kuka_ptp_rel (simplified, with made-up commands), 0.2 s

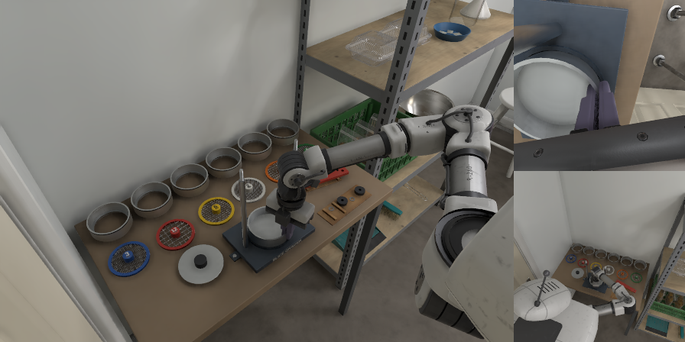R joints 65 97 -102 126 -91 75 -49, 624 -21 43, 0 2 -100, -95 -32 -1, 2. Torso joints 677. Base. Camera 208 394 809, 58 -44 -68, -62 -79 -2

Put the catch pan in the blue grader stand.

PTP_REL {A1 0.13, A2 0.04, A3 0.08, A4 0.16, A5 0.01, A6 0.00, A7 0.03}
GRIP(17.2)
